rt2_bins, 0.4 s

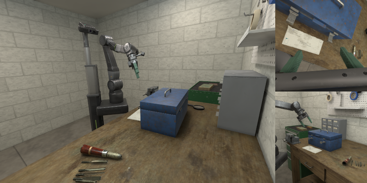R 234 -347 296, 17 -49 -85, -17 -87 47, 90. Camera 88 -1240 382, 15 96 -23, 99 -17 -4

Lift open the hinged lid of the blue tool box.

0 144 106 100 160 91 91 46
